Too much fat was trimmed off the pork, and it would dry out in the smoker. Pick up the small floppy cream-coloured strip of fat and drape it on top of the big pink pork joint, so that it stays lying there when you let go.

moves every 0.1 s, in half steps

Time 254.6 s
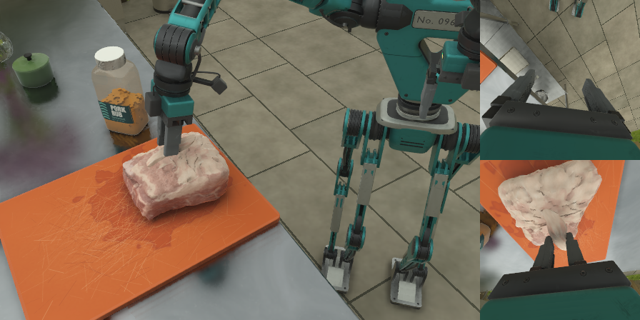C543 R455653416480597489545499410026e492587489 L586630405500600500596500473094e657594406

R495512519503510498500
R498506508503504498500
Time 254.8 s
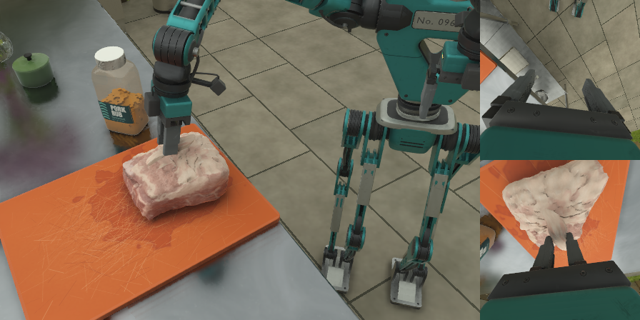C543 R454654417480598491542500409026e491589490 L586630405500600500596500473094e657594406

hold
hold
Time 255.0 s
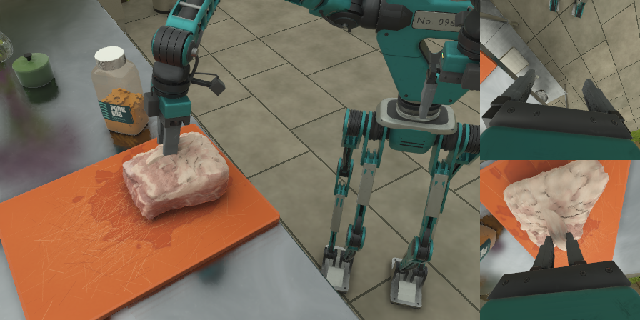C543 R454654418481598492542500409026e491589490 L586630405500600500596500473094e657594406

R497510504
R496520509
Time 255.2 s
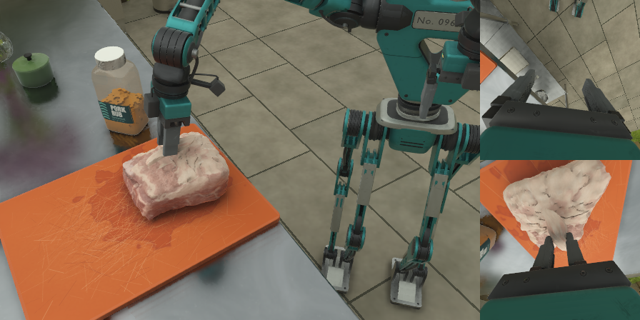C543 R454655418481598492542500409026e491589490 L586630405500600500596500473094e657594406

R496528509
R498528505
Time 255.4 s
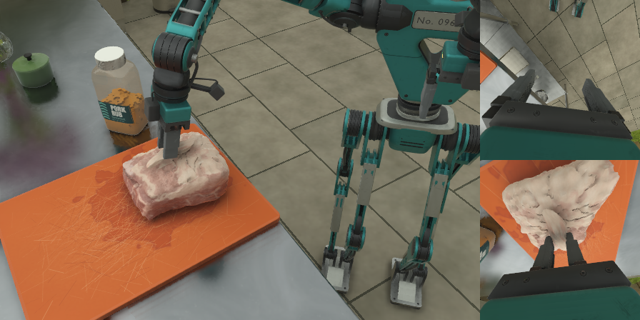C543 R453658419481598492542500409026e490590491 L586630405500600500596500473094e657594406

R499522503
R499514503
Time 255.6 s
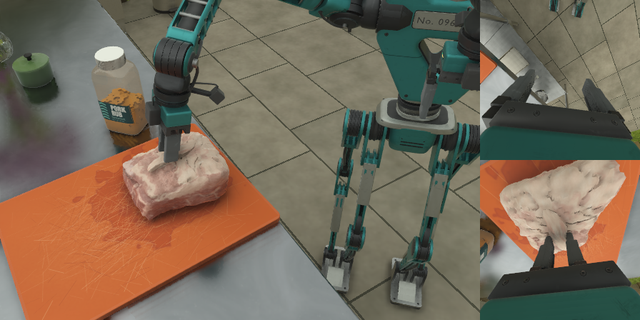C543 R453660419481598492542500409026e490591491 L586630405500600500596500473094e657594406

hold
R500502500
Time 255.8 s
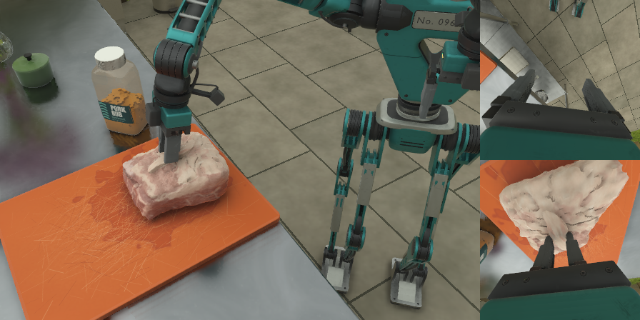C543 R453661419481598492542500409026e489591491 L586630405500600500596500473094e657594406

hold
hold
R500500500498500501536
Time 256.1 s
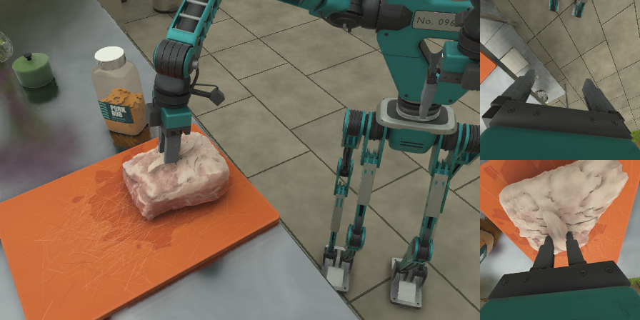C543 R453661419481598491542500409026e489591491 L586630405500600500596500473094e657594406

hold
hold
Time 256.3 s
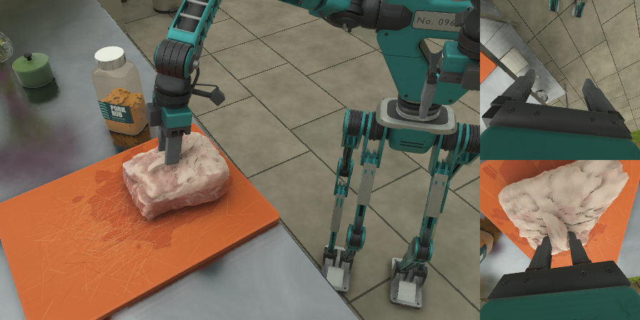C543 R453661419481598491542500409040e489591492 L586630405500600500596500473094e657594406

hold
hold
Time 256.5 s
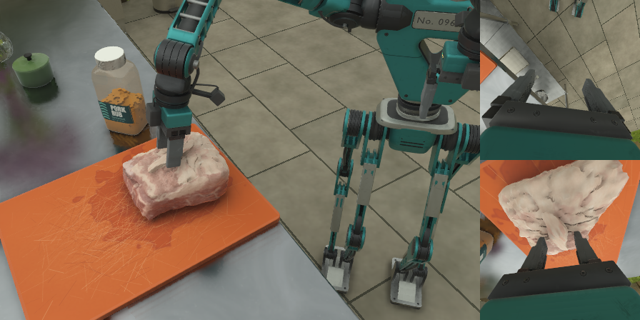C543 R453661419481598491542500409058e489591492 L586630405500600500596500473094e657594406

hold
R500496500
